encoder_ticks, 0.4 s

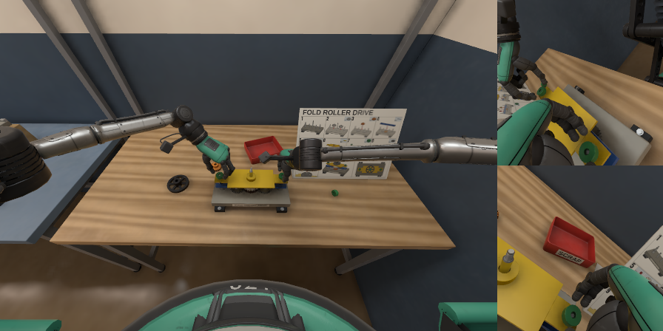R joints 91 48 -113 117 39 -62 88, 462 -125 140, -1 0 -100, 100 1 -1, 35, tips 15 22 124, 24 71 125, 6 72 126, -10 40 66, -22 39 59. L joints 80 40 -95 79 121 -66 -82, 464 106 143, 0 0 -100, 35 94 0, 35, tips 15 -22 124, 24 -72 125, 6 -72 125, -10 -41 65, -21 -39 60. Torso joints 368. Base. Head 0 47. Camera 89 0 604, 66 0 -75, 0 -100 0
3081,2593,759,3375,2491,1346,3045,35,15,22,124,24,71,125,6,72,126,-10,40,66,-22,39,59,2955,2498,966,2950,3424,1291,1116,35,15,-22,124,24,-72,125,6,-72,125,-10,-41,65,-21,-39,60,368,0,0,2048,2048,2583

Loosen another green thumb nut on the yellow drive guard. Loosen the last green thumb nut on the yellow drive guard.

3002,2401,863,3231,2617,935,3521,35,15,22,124,24,71,125,6,72,126,-10,40,65,-21,39,60,2976,2270,935,2682,3395,934,602,35,15,-22,124,24,-73,125,6,-72,125,-10,-41,65,-21,-39,60,369,0,0,2048,2048,2582
